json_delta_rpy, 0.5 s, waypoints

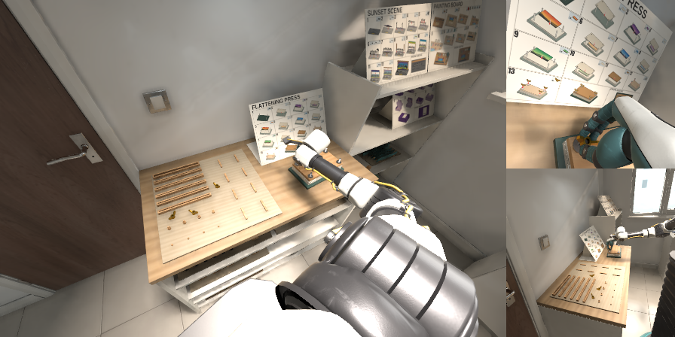R 416 -638 86, 7 2 -100, 66 -75 3, 6, tips 14 34 125, 25 54 126, 7 57 125, -10 43 56, -22 42 51. Base. Head -40 46. Camera 54 -58 707, 53 -44 -72, -64 -77 0

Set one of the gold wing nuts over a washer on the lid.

{"arm": {"position": {"x": 0.0, "y": 0.0, "z": -6.0}, "rotation": {"roll": 0.1, "pitch": 0.0, "yaw": 0.0}, "grip": 0.00, "thumb": {"thumb_x": 2.9, "thumb_y": 17.2, "thumb_z": -5.2}, "index": {"index_x": -2.9, "index_y": -10.5, "index_z": -4.0}, "middle": {"middle_x": -0.5, "middle_y": -7.0, "middle_z": -3.3}, "ring": {"ring_x": -0.1, "ring_y": 0.3, "ring_z": -0.2}, "little": {"little_x": 0.7, "little_y": -0.8, "little_z": 0.6}}, "base": {"forward": 0.6, "left": 0.2, "turn_left": 0.0}}
